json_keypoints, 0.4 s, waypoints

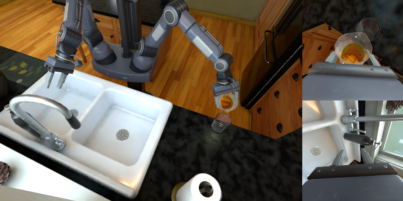R 577 -83 246, 70 -25 -67, 67 -11 74, 53. L 342 711 122, 27 41 -87, 37 -88 -30, 79. Camera 908 455 779, -57 -15 -81, -28 96 2
{"right": {"points": [492.8, -53.1, 326.7, 552.5, -78.8, 219.5, 600.9, -87.2, 273.0]}, "left": {"points": [309.2, 661.1, 226.8, 360.1, 666.9, 107.5, 323.6, 754.1, 137.4]}}

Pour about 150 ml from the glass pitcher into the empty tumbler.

{"right": {"points": [493.2, -53.3, 326.6, 552.6, -79.0, 219.1, 601.4, -87.4, 273.0]}, "left": {"points": [317.5, 658.5, 229.2, 361.5, 670.2, 109.6, 328.1, 747.9, 138.2]}}
